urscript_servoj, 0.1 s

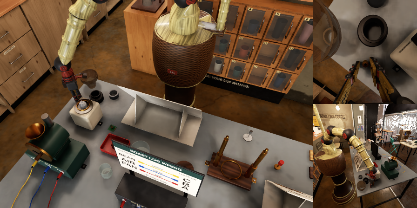R joints 47 57 28 63 0 34 -1, 493 -491 23, -1 1 -100, 72 69 0, 34. Torso joints 415. Camera 1122 297 1062, -57 -25 -78, -38 92 -2
servoj([0.8171, 0.9889, 0.4859, 1.0909, 0.0041, 0.5848, -0.0098])
rq_move(189)
set_torso([0.415])

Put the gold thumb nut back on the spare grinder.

servoj([0.8163, 0.9918, 0.4838, 1.0880, 0.0038, 0.5886, -0.0088])
rq_move(232)
